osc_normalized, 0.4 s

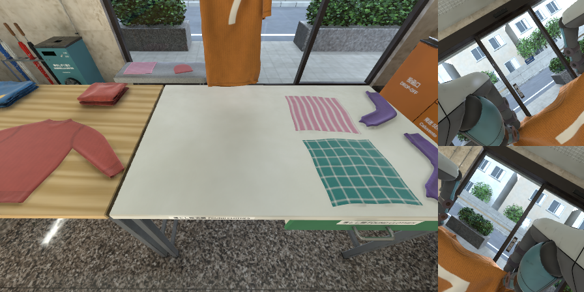R 1027 -145 1291, 56 13 -82, 80 17 58, 0, tips 20 46 153, 27 64 154, 7 62 154. L 1029 51 1286, 56 -11 -82, -80 18 -57, 0, tips 21 -45 153, 30 -61 154, 5 -60 154. Base. Head 0 48. Camera 245 0 1274, 67 0 -74, 0 -100 0

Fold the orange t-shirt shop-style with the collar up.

[0.000, 0.000, 0.000, 0.000, 0.000, 0.000, 0.99, 0.000, 0.000, 0.000, 0.000, 0.000, 0.000, 0.000, 0.000, 0.000, 0.000, 0.000, 0.000, 0.000, 0.000, 0.000, 1.00, 0.000, 0.000, 0.000, 0.000, 0.000, 0.000, 0.000, 0.000, 0.000, 0.000, 0.000, 0.000, 0.000, 0.000]
